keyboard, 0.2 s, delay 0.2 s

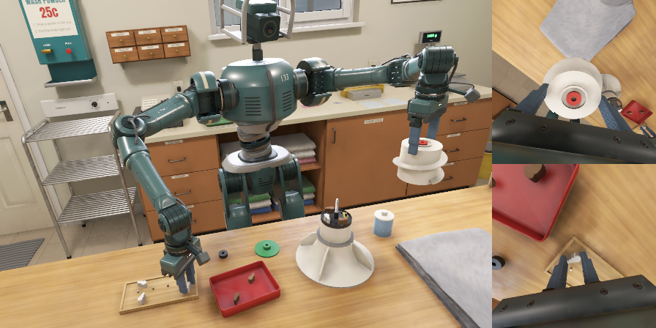R -203 639 633, -1 100 1, -44 0 -90, 25. L 433 338 771, 1 100 0, -76 1 -65, 93. Base. Camera 1508, -3 43 90, 100 7 0

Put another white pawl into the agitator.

R> d4 r41 w1 x3 L> x8
